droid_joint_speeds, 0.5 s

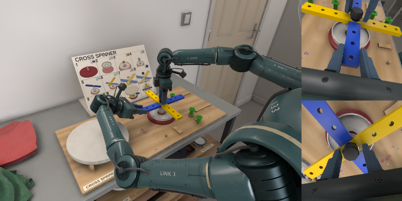R joints 102 -7 -112 42 -65 84 160, 570 31 112, -1 0 -100, -91 42 1, 42. L joints 55 28 -33 58 -74 89 -77, 574 143 94, -4 -90 -44, -100 4 1, 30. Torso joints 336. Base. Camera 3 531 588, 67 -51 -54, -59 -81 3

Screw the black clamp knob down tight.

[-0.02, 0.02, 0.07, 0.03, -0.07, 0.01, -0.80, 0.62, 0.00, 0.00, 0.00, 0.00, 0.00, 0.00, 0.00, 0.77, 0.000, 0.000, 0.000, 0.000]
